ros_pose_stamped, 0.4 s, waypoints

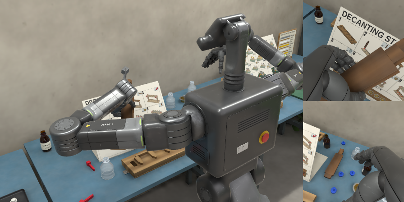R 441 -344 347, 0 43 -90, 100 0 0, 96, tips 15 -12 123, 21 106 124, 4 106 125, -13 107 122, -28 104 102. L 477 137 273, 29 -67 -69, -75 -60 28, 50, tips 14 -14 124, 20 -79 125, 4 -79 125, -13 -80 121, -27 -75 109. Base. Camera -606 692 910, 75 -48 -45, -55 -83 -4
right_pose: {position: {x: 0.4412, y: -0.3439, z: 0.3473}, orientation: {x: -0.691, y: -0.689, z: -0.156, w: 0.154}}
right_gripper: {position: 0.0960}
right_thumb: {thumb_x: 0.0149, thumb_y: -0.0120, thumb_z: 0.1231}
right_index: {index_x: 0.0211, index_y: 0.1056, index_z: 0.1242}
right_middle: {middle_x: 0.0039, middle_y: 0.1063, middle_z: 0.1253}
right_ring: {ring_x: -0.0125, ring_y: 0.1067, ring_z: 0.1216}
right_little: {little_x: -0.0282, little_y: 0.1044, little_z: 0.1022}
left_pose: {position: {x: 0.4766, y: 0.1367, z: 0.2725}, orientation: {x: 0.850, y: -0.348, z: 0.283, w: 0.278}}
left_gripper: {position: 0.0499}
left_thumb: {thumb_x: 0.0142, thumb_y: -0.0143, thumb_z: 0.1244}
left_index: {index_x: 0.0204, index_y: -0.0791, index_z: 0.1253}
left_middle: {middle_x: 0.0035, middle_y: -0.0794, middle_z: 0.1254}
left_ring: {ring_x: -0.0129, ring_y: -0.0795, ring_z: 0.1215}
left_little: {little_x: -0.0274, little_y: -0.0748, little_z: 0.1093}
base: {forward: 0.0000, left: 0.0000, turn_left: 0.000}

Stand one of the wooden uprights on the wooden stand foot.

right_pose: {position: {x: 0.4411, y: -0.3444, z: 0.3469}, orientation: {x: -0.691, y: -0.689, z: -0.156, w: 0.154}}
left_pose: {position: {x: 0.4325, y: -0.0073, z: 0.2719}, orientation: {x: 0.739, y: -0.418, z: 0.375, w: 0.372}}
left_gripper: {position: 0.0354}
left_thumb: {thumb_x: 0.0155, thumb_y: -0.0483, thumb_z: 0.1154}
left_index: {index_x: 0.0200, index_y: -0.0597, index_z: 0.1215}
left_middle: {middle_x: 0.0041, middle_y: -0.0690, middle_z: 0.1232}
left_ring: {ring_x: -0.0124, ring_y: -0.0749, ring_z: 0.1213}
left_little: {little_x: -0.0274, little_y: -0.0751, little_z: 0.1093}
base: {forward: 0.0000, left: -0.0001, turn_left: 0.000}
